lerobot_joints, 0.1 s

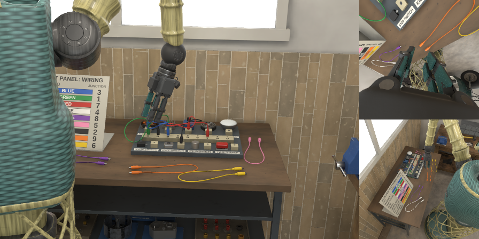R joints 148 27 -38 135 31 -24 -6, 364 -457 198, -6 34 -94, -94 -34 -6, 32. Torso joints 844. Base. Camera -1227 -275 775, 92 -16 -35, -17 -99 2
{"j1.pos": 148.2, "j2.pos": 27.3, "j3.pos": -37.7, "j4.pos": 134.9, "j5.pos": 30.8, "j6.pos": -24.1, "j7.pos": -6.5, "grip.pos": 28, "t1.pos": 844.4, "forward.pos": 0.0, "left.pos": 0.0, "turn_left.pos": 0.0}

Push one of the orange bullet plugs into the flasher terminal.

{"j1.pos": 145.7, "j2.pos": 35.4, "j3.pos": -38.9, "j4.pos": 131.3, "j5.pos": 31.3, "j6.pos": -33.2, "j7.pos": -4.8, "grip.pos": 28, "t1.pos": 844.2, "forward.pos": -0.1, "left.pos": 0.0, "turn_left.pos": 0.0}
